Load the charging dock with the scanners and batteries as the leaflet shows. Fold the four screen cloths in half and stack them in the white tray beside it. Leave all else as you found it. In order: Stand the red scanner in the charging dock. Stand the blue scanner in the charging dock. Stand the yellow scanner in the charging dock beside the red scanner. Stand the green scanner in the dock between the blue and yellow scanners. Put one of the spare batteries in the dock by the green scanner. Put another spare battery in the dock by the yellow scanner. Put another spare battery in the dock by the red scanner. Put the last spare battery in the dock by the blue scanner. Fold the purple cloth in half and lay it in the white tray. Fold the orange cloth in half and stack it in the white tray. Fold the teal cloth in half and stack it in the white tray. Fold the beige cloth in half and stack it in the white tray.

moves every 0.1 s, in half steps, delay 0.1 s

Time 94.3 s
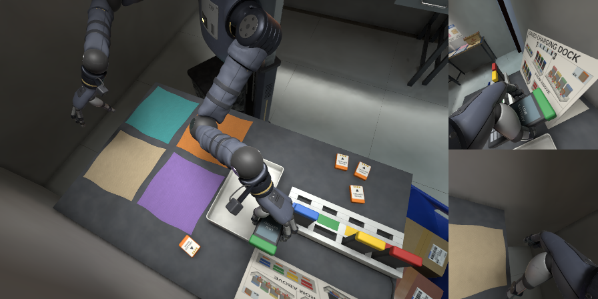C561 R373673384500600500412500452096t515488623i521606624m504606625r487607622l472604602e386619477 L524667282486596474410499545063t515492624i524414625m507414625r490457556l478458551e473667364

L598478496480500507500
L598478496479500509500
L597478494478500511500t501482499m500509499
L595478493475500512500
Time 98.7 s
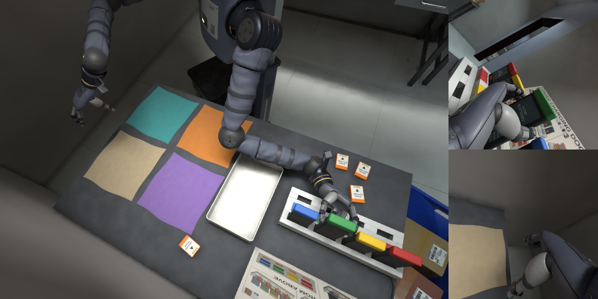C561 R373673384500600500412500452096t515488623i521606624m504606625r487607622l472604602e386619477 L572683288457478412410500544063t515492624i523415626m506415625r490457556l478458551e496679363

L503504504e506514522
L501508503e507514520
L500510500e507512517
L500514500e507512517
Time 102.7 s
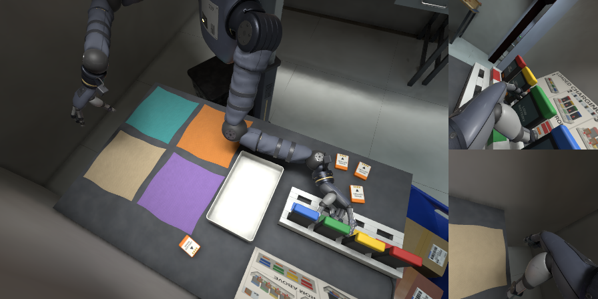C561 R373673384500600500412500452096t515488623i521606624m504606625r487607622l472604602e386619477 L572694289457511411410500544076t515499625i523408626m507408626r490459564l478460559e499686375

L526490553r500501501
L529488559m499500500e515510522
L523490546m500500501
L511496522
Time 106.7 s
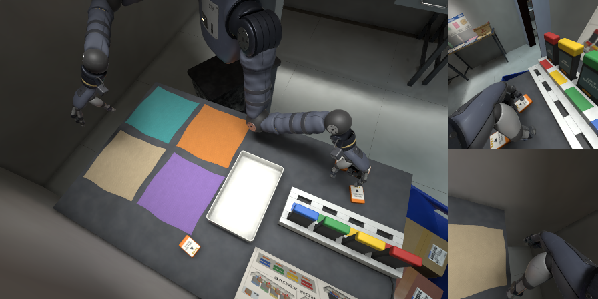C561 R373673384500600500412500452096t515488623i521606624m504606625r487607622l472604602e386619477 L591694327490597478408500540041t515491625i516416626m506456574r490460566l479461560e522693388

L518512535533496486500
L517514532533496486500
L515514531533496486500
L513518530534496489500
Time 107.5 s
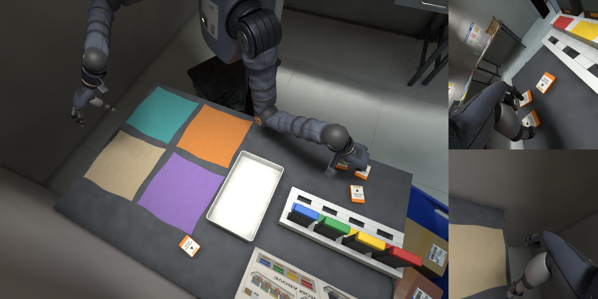C561 R373673384500600500412500452096t515488623i521606624m504606625r487607622l472604602e386619477 L599701343508596526406499534041t515491625i516416626m506456574r490460566l479461560e530693395

L512528525532496488500
L508524518525498491500
L507516513517498493500
L503508506
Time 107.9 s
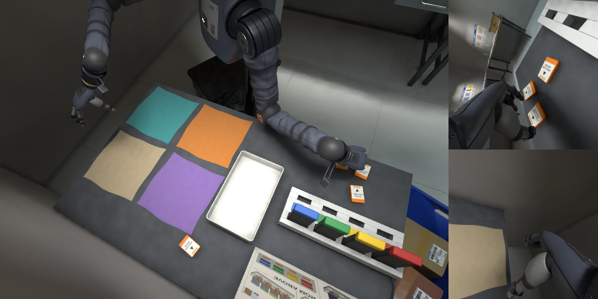C561 R373673384500600500412500452096t515488623i521606624m504606625r487607622l472604602e386619477 L601706348515588545405500532041t515491625i516416626m506456574r490460566l479461560e533693398

L501502503503500499500
hold
L500500500
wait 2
L501510503
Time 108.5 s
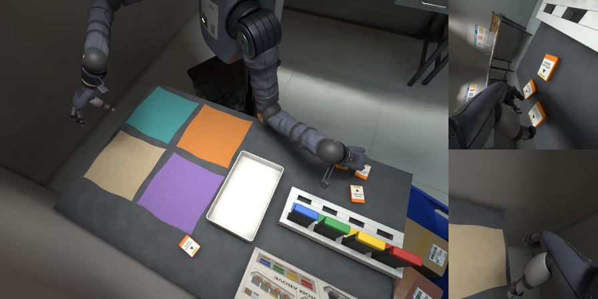C561 R373673384500600500412500452096t515488623i521606624m504606625r487607622l472604602e386619477 L602707349516587548405500532041t515491625i516416626m506456574r490460566l479461560e533693398

L503520504
L502530505
L501536503
L501538503
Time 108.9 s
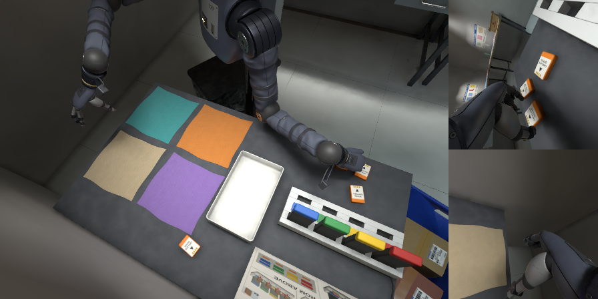C561 R373673384500600500412500452096t515488623i521606624m504606625r487607622l472604602e386619477 L602711350515587548405500531041t515491625i516416626m506456574r490460566l479461560e532693400

L500536500
L500528500
L500520500
L500510500
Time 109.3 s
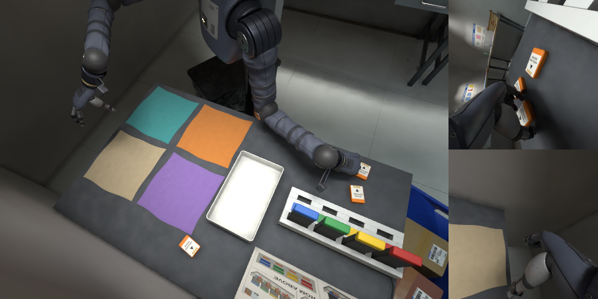C561 R373673384500600500412500452096t515488623i521606624m504606625r487607622l472604602e386619477 L602718350516587548405500531041t515491625i516416626m506456574r490460566l479461560e531694401

hold
hold
Lt500493500i500508500
Lt500490500i500511500
Lt500490500
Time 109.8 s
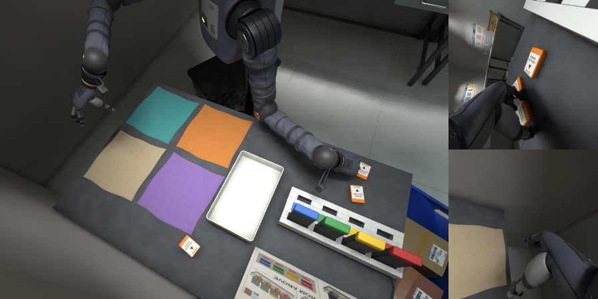C561 R373673384500600500412500452096t515488623i521606624m504606625r487607622l472604602e386619477 L602719349516587547405500532039t515490625i515416626m506456574r490460566l479461560e530694402

Lt500497499i500504499m500500499
Lt500493499i501508499m500500497r500500497l500500498
Lt501490498i501511498l500500497
Lm500500497r500500497l501500497
Lt501489498i501512498m500500497r500500497l501499497
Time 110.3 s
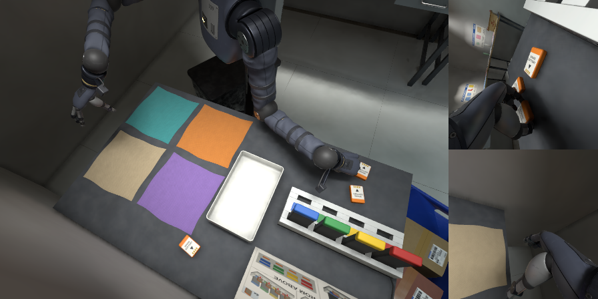C561 R373673384500600500412500452096t515488623i521606624m504606625r487607622l472604602e386619477 L602719349516587547405500532027t515482624i515425625m506456572r490460564l479461558e530694402

Lm500500497r500500497
Lm500500497r500500497l500500498
Lm500500497r500500497l500500498
Lt501484497i502517497m500500497l500500498
Lt501482497i502518497m500500497r500499497l500499498
L500486500t501481496i502519496m500500497l500499498
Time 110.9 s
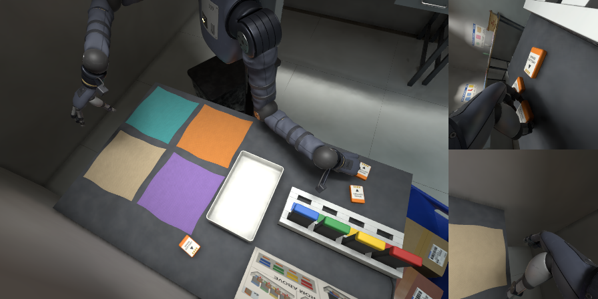C561 R373673384500600500412500452096t515488623i521606624m504606625r487607622l472604602e386619477 L602719349516587547405500532026t515481624i515425625m506456566r490460559l479460553e530694402

L500462500
L500444500495502502500m500499498r499499499l500499499
L499442497485502506500
L496452491477502508500r499499499
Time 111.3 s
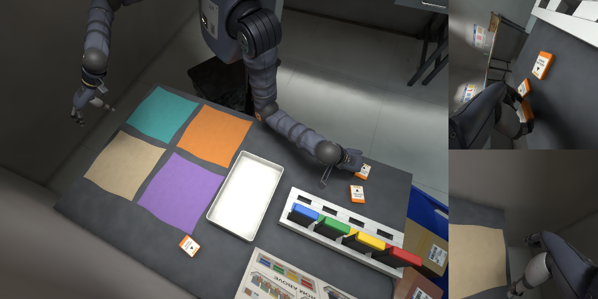C561 R373673384500600500412500452096t515488623i521606624m504606625r487607622l472604602e386619477 L602711349515588545405500532026t515481624i515425625m506456563r490459557l478459551e531693400

L491462484472502510500
L487470477469502511500
L486476472469502511500r500498499
L485480469469504511500
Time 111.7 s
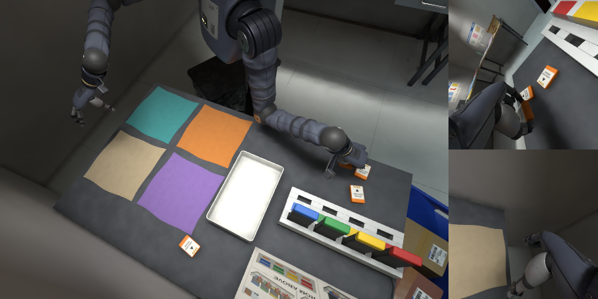C561 R373673384500600500412500452096t515488623i521606624m504606625r487607622l472604602e386619477 L600704345509596525406500534026t515481624i515425625m506455563r490458556l478458551e530693398

L486482472469504511500
L487482474471502512500
L488482475471502512500
L488482475470502513500e489500492
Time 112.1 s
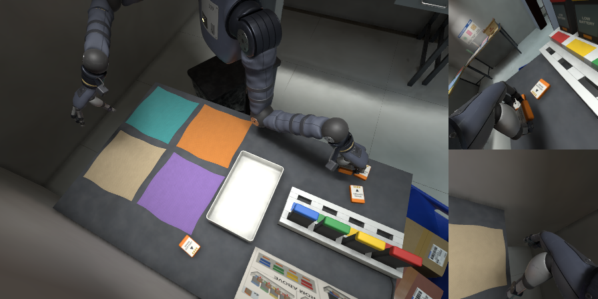C561 R373673384500600500412500452096t515488623i521606624m504606625r487607622l472604602e386619477 L596700338501600503407500536026t515481624i515425625m506455563r490457556l478458551e526694395

L488482475468502512500e488500493
L488484475468502512500
L487486477470502513500
L488486475471504512500
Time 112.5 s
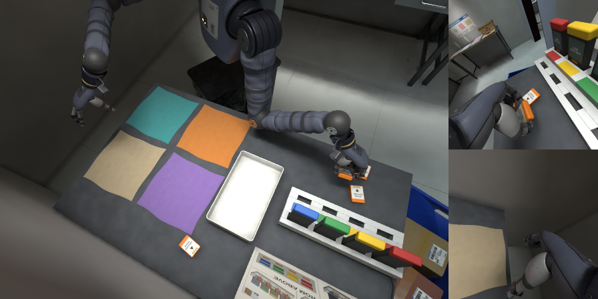C561 R373673384500600500412500452096t515488623i521606624m504606625r487607622l472604602e386619477 L593697331491598481407499538026t515481624i514425625m506455563r490457556l478458551e523693393

L487488474469504511500
L487490474468502512500
L487494474470502513500
L488496473470502513500
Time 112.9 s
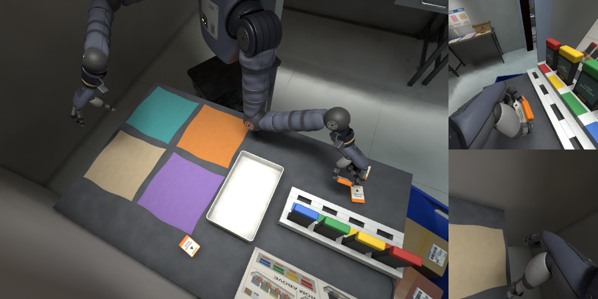C561 R373673384500600500412500452096t515488623i521606624m504606625r487607622l472604602e386619477 L590694325482590460408500540026t515481624i514425625m506455563r490457556l478458551e519693391

L486498472470502513500
L485500469470502513500
L483500468470504513500
L485500469470504513500
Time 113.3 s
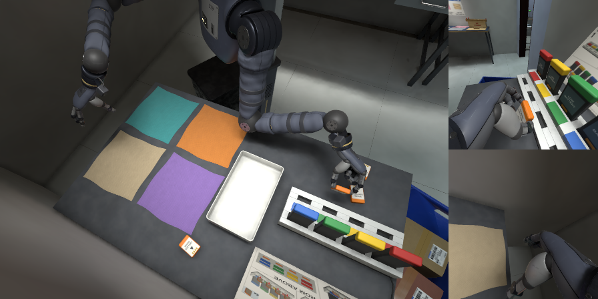C561 R373673384500600500412500452096t515488623i521606624m504606625r487607622l472604602e386619477 L587693318473577442409500542026t515481624i514425625m506455563r490457556l478458551e514693389

L485500469470502513500
L485504469472502514500
L485506469472502514500
L488516475475502512500
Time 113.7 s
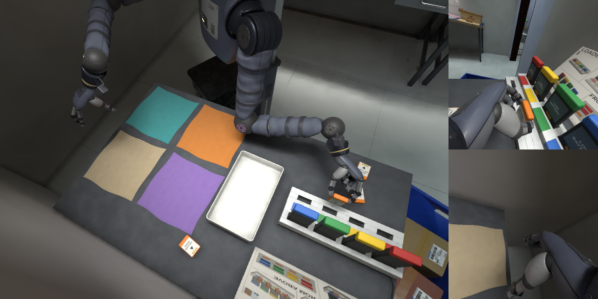C561 R373673384500600500412500452096t515488623i521606624m504606625r487607622l472604602e386619477 L583693310464559428410500544026t515481624i514425625m506455563r490457556l478458551e510692387

L492530485485502508500
L497530494492500502500
hold
hold
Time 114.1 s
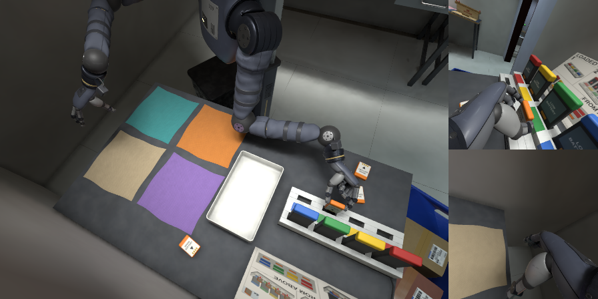C561 R373673384500600500412500452096t515488623i521606624m504606625r487607622l472604602e386619477 L582697307461550423411500545026t515481624i514425625m506455563r490457556l478458551e508692388

hold
L500500500
L500502500
L498508499502502501500
L498512499
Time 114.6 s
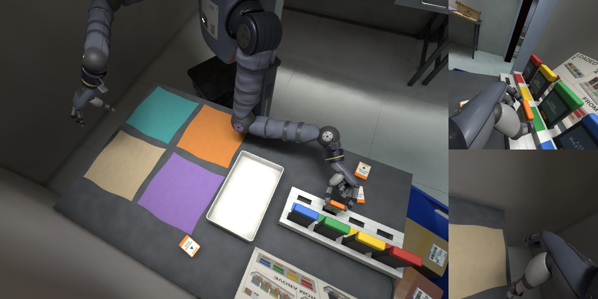C561 R373673384500600500412500452096t515488623i521606624m504606625r487607622l472604602e386619477 L581698307461550422411500545026t515481624i514425625m506455563r490457556l478458551e507692388

L500512500
L500512500
L500512500
L500508500
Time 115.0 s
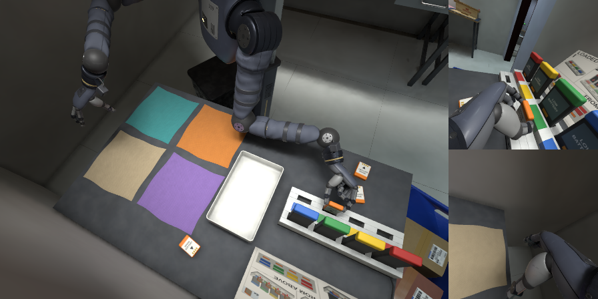C561 R373673384500600500412500452096t515488623i521606624m504606625r487607622l472604602e386619477 L581701307461550423411500545026t515481624i514425625m506455563r490457556l478458551e508692388

hold
hold
hold
L499508502
L499516502e495500497
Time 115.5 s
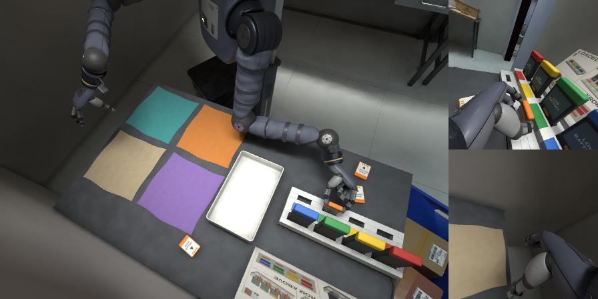C561 R373673384500600500412500452096t515488623i521606624m504606625r487607622l472604602e386619477 L581702307461550423411500545026t515481624i514425625m506455563r490457556l478458551e508692389

L500520500
L501516498
L502510501
hold
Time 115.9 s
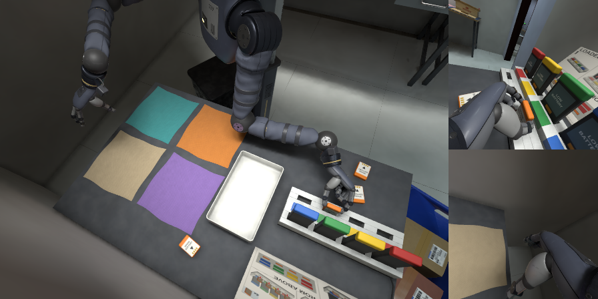C561 R373673384500600500412500452096t515488623i521606624m504606625r487607622l472604602e386619477 L581705307461550423411500545026t515481624i514425625m506455563r490457556l478458551e507692389

hold
hold
L500502500
hold
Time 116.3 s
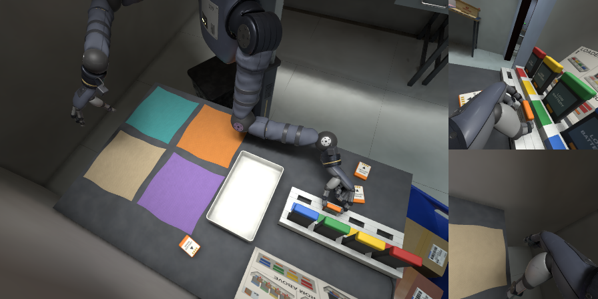C561 R373673384500600500412500452096t515488623i521606624m504606625r487607622l472604602e386619477 L581706307461550423411500545026t515481624i514425625m506455563r490457556l478458551e507692389

L499504502
L499504502
L500506500
L500506500
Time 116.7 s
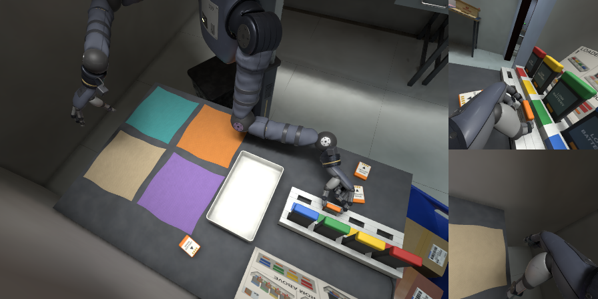C561 R373673384500600500412500452096t515488623i521606624m504606625r487607622l472604602e386619477 L581706307461550423411500545026t515481624i515425625m506455563r490457556l478458551e507692389

L500506500
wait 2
L500508500
L500510500
L500512500
